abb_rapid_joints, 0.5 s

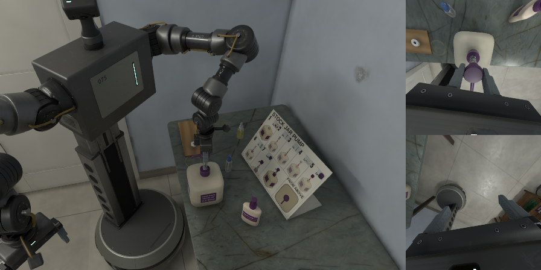R joints -11 119 10 119 -73 23 128, 365 -518 464, 0 0 -100, 0 -100 0, 110. L joints 103 11 -125 120 -56 -3 -130, 415 121 268, 0 0 -100, 60 -80 0, 38. Torso joints 882. Base. Camera 853 -550 1189, -39 59 -71, 83 56 0
T_ROB_R: MoveAbsJ [-11.5,118.9,10.2,119.4,-72.9,23.0,128.4], vmax, fine, tool0;
T_ROB_R: g_MoveTo 110.0;
T_ROB_L: MoveAbsJ [103.4,11.5,-125.0,119.7,-55.8,-3.5,-130.0], vmax, fine, tool0;
T_ROB_L: g_MoveTo 38.2;
Set_torso [881.7];
Set_base [0.0,0.0,0.0];

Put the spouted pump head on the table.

T_ROB_R: MoveAbsJ [-11.8,119.1,10.3,119.2,-72.7,23.1,128.5], vmax, fine, tool0;
T_ROB_L: MoveAbsJ [107.0,18.2,-124.5,111.8,-57.3,5.3,-131.0], vmax, fine, tool0;
T_ROB_L: g_MoveTo 28.5;
Set_base [-0.2,0.0,0.0];
